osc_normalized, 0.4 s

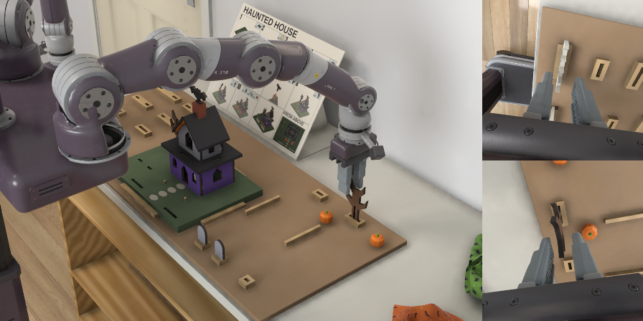R 606 -294 106, 0 0 -100, -100 -1 0, 28. L 283 458 95, 0 0 -100, 100 1 0, 28. Base. Camera -433 -1339 1107, 49 69 -54, 81 -59 -2

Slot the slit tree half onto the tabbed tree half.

[0.009, 0.003, 0.001, 0.000, 0.000, 0.000, 0.41, 0.000, 0.000, 0.000, 0.000, 0.000, 0.000, 0.40, 0.000, 0.000, 0.000]
